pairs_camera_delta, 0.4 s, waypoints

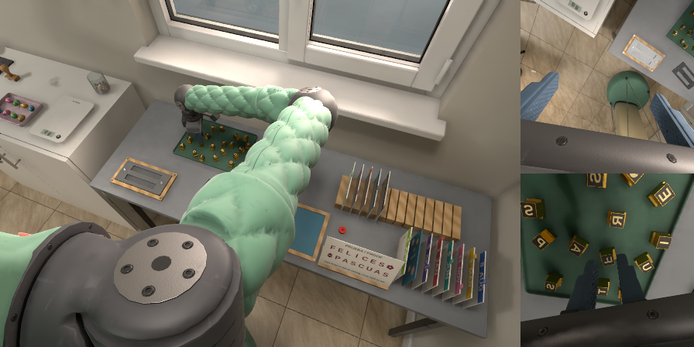R -234 -143 1229, 4 52 85, 2 85 -52, 24. L -701 -378 694, 4 52 85, 100 4 -7, 110. Base. Camera 1783, -4 -52 -85

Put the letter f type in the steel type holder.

R: position x=+0 y=+15 z=+25 rotation rx=+0.0 ry=+0.4 rz=+0.7 | L: position x=+0 y=+0 z=+0 | base forward=+0 left=+0 turn_left=+0.0
